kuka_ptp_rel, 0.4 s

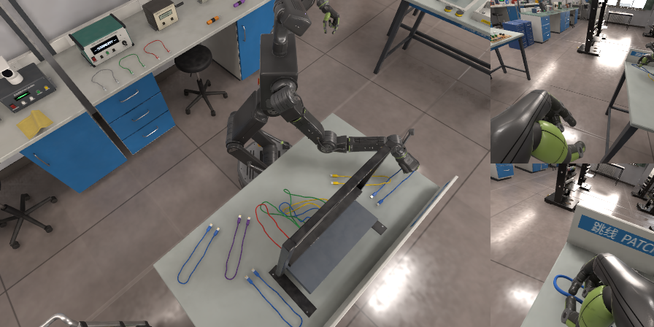R joints 41 13 2 61 -1 -63 47, 679 -349 59, 26 25 -93, 69 -73 -1, 0, tips 18 35 107, 19 50 108, 7 44 66, -10 42 59, -22 41 54. L joints -4 55 47 103 103 -101 10, 333 419 286, -11 -63 -77, -99 17 1, 14, tips 15 -26 124, 15 -67 125, 6 -44 74, -10 -40 66, -21 -39 60. Torso joints 449. Base. Camera -44 -1056 1322, -7 49 -87, 100 4 -6

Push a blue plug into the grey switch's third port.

R: PTP_REL {A1 2.99, A2 -0.72, A3 0.62, A4 4.73, A5 0.61, A6 -5.65, A7 0.24}
R: GRIP(0.2)
L: PTP_REL {A1 -0.01, A2 -0.01, A3 0.03, A4 0.06, A5 0.01, A6 -0.01, A7 0.04}
L: GRIP(14.3)
